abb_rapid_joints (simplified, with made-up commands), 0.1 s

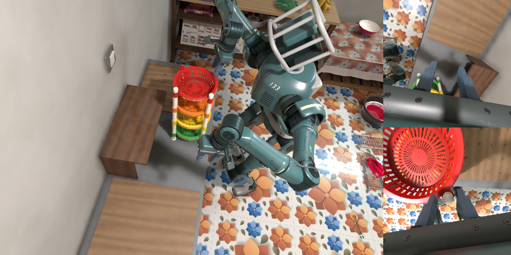R joints 136 37 -94 118 122 -94 88, 330 -112 415, 20 -4 -98, -12 -99 1, 40. L joints 114 54 -83 87 -82 104 -68, 503 314 417, 24 -5 -97, 95 -22 24, 40. Torso joints 340. Base. Camera 714 675 1219, -20 -52 -83, -96 25 8
T_ROB_R: MoveAbsJ [136.3,36.5,-93.7,117.8,122.2,-94.4,87.7], v10, fine, tool0;
T_ROB_R: g_MoveTo 39.6;
T_ROB_L: MoveAbsJ [114.3,54.1,-83.2,86.8,-82.0,104.0,-67.9], v10, fine, tool0;
T_ROB_L: g_MoveTo 39.7;
Set_torso [340.4];
Set_base [0.0,0.0,0.0];

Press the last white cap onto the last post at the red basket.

T_ROB_R: MoveAbsJ [137.0,36.6,-92.9,114.8,123.0,-96.8,85.5], v150, fine, tool0;
T_ROB_L: MoveAbsJ [114.2,54.1,-83.2,86.9,-82.0,104.0,-67.9], v10, fine, tool0;
Set_base [0.1,0.1,0.0];
